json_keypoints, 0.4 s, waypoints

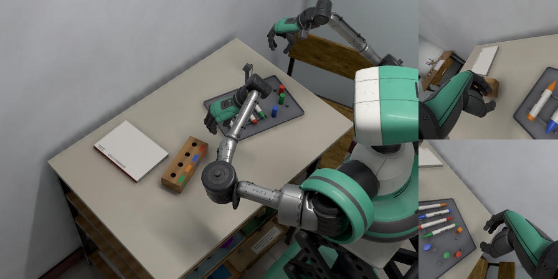R 575 -235 216, 1 1 -100, 96 26 2, 27, tips 15 26 124, 24 68 126, 6 68 125, -10 40 66, -22 39 60. L 542 96 123, 2 0 -100, -66 -75 -1, 20, tips 15 -29 124, 21 -64 125, 4 -64 125, -12 -65 122, -27 -67 109. Base. Camera -145 918 1486, 39 -44 -80, -72 -69 3
{"right": {"points": [573.8, -236.4, 336.1, 552.5, -241.1, 215.7, 598.2, -228.7, 216.5], "thumb": [15.1, 25.6, 124.3], "index": [23.7, 68.1, 125.5], "middle": [6.0, 67.7, 125.3], "ring": [-9.9, 40.2, 66.1], "little": [-21.5, 39.1, 59.6]}, "left": {"points": [540.0, 96.0, 243.3, 528.9, 80.7, 123.2, 555.0, 110.7, 123.5], "thumb": [15.1, -29.5, 124.0], "index": [20.9, -64.1, 125.1], "middle": [4.1, -64.5, 124.8], "ring": [-12.4, -64.9, 121.6], "little": [-27.3, -66.9, 109.3]}, "base": [0.0, 0.0, 0.000]}

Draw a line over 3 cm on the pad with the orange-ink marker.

{"right": {"points": [573.6, -236.5, 336.3, 552.1, -241.1, 216.0, 598.3, -228.5, 216.8], "thumb": [15.2, 25.5, 124.3], "index": [23.9, 68.0, 124.7], "middle": [5.9, 67.9, 125.4], "ring": [-9.9, 40.3, 66.1], "little": [-21.2, 39.1, 58.9]}, "left": {"points": [588.8, -13.4, 209.0, 583.9, -32.2, 88.9, 599.7, 5.0, 89.3], "thumb": [15.2, -29.0, 124.1], "index": [20.9, -64.5, 125.1], "middle": [4.1, -64.7, 124.9], "ring": [-12.5, -64.5, 121.7], "little": [-27.3, -67.3, 109.4]}, "base": [-0.2, 0.0, 0.000]}
